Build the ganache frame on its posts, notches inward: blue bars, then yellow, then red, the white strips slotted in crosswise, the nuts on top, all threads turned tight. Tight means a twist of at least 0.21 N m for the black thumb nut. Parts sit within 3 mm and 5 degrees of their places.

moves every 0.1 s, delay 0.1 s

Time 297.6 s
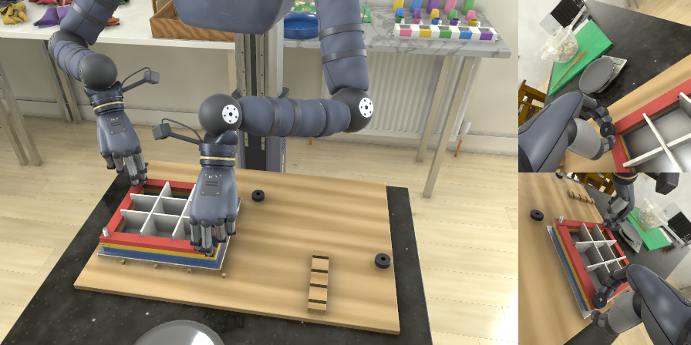C538 R435638427499600500561500421030t517523624i523569625m506568625r490542557l478541552e374597509 L478638379500600500528500596019t515471624i524437625m505437625r490459563l479461557e555608442

R499501500501446499500r500500502l500500503e484462460 L498501501501555500500
R496500499501447500500r500500502l500500503 L498501501501554501500t502480493i499509497m501511495r500500497
R499500501500448499500m500501500l501498503 L498501501501552501500t502477492i498510497m501512495r500500497l500500498
R500500501500449499500r500500502l501499503 L497501501501552501500t502473490i498510496m500512494l500500498
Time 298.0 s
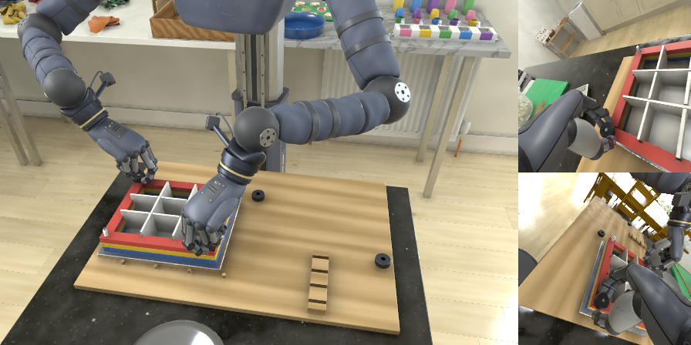C538 R435639427499600500599501488029t516524624i523569625m506568625r490542561l478541556e373587493 L478638379501600500588499548019t515472624i524438625m506437625r490460560l479460554e565597432

R500500501501449500500r500500502l501499502 L497501501501553500500t503472490i498511497m500513495r500499497l500500498
R499500500501448500500 L496501501500554501500l500499498
R499501500500450500500t499500500r500500502l500500501 L496501501501556501500
R499501500500457500500l500500501 L496502502501559500500
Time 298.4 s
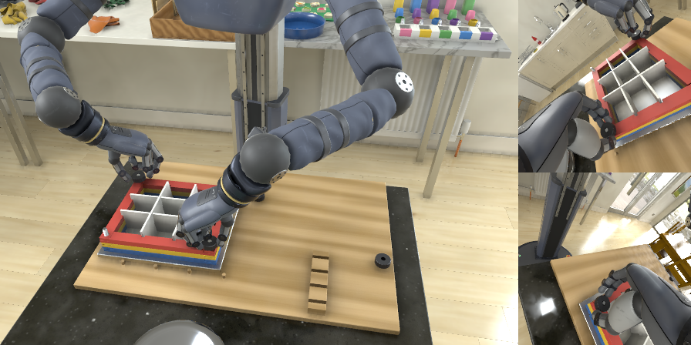C538 R435638427500600500581500559030t516524624i523569625m506569625r490542563l479539558e383583477 L478638379500600499596500473019t516473624i524438625m507438625r491459557l479460552e554590422

R498500500500470501500r500500502 L495502503501560500500t500471489i498510496m499511495r499499499l500499499e444474473
R498500500500486501500t499501500r500499501 L494502503500560500500e440471478
R499500500500496500500 L494502502500555499500e440474486
R498501500m500500501r500499501 L494501503501546499500
